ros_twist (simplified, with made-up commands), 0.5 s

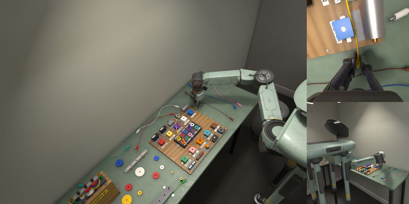R 744 -113 19, 0 0 -100, 97 -24 0, 12. Base. Camera 208 680 1129, 53 -42 -73, -72 -68 -14

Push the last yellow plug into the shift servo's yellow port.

twist: {linear: {x: 0.000, y: 0.001, z: 0.174}, angular: {x: 0.10, y: -0.01, z: 0.04}}
gripper: {position: 0.009}
cmd_vel: {linear: {x: 0.000, y: 0.000}, angular: {z: 0.000}}
